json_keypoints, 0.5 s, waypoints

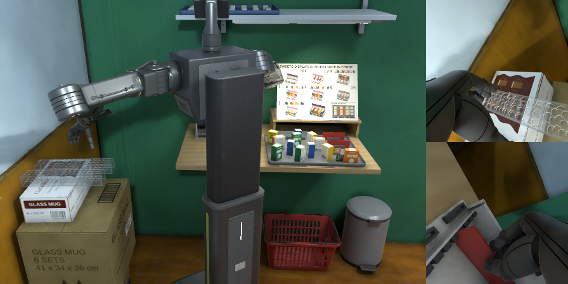R 575 -257 51, 34 -6 -94, 43 90 10, 1, tips 13 31 104, 20 44 106, 5 45 106, -9 36 47, -18 35 43. L 342 429 181, 0 0 -100, -90 -43 0, 81, tips 13 10 103, 18 -89 104, 3 -90 105, -11 -90 102, -24 -88 86. Base. Camera -1145 663 802, 80 -45 -40, -49 -87 0
{"right": {"points": [534.3, -249.5, 163.4, 570.2, -265.9, 49.6, 579.2, -247.2, 51.7], "thumb": [12.7, 30.8, 104.4], "index": [20.4, 44.1, 106.0], "middle": [5.2, 44.5, 105.5], "ring": [-8.7, 35.8, 47.0], "little": [-18.0, 34.7, 43.0]}, "left": {"points": [342.2, 429.6, 301.4, 296.6, 407.9, 181.5, 387.6, 450.8, 181.3], "thumb": [12.6, 10.3, 103.3], "index": [17.7, -89.0, 104.3], "middle": [3.3, -89.5, 105.2], "ring": [-10.5, -90.1, 102.1], "little": [-23.6, -87.9, 85.7]}, "base": [0.0, 0.0, 0.000]}

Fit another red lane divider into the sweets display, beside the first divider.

{"right": {"points": [533.2, -249.8, 162.9, 566.1, -274.5, 48.5, 583.3, -239.0, 52.6], "thumb": [12.6, 23.4, 104.4], "index": [20.3, 55.7, 105.8], "middle": [5.3, 55.1, 105.4], "ring": [-8.7, 34.8, 50.0], "little": [-18.0, 33.7, 45.9]}, "left": {"points": [341.7, 428.0, 301.9, 295.9, 407.2, 181.9, 387.1, 449.6, 181.9]}, "base": [0.1, -0.2, 0.001]}
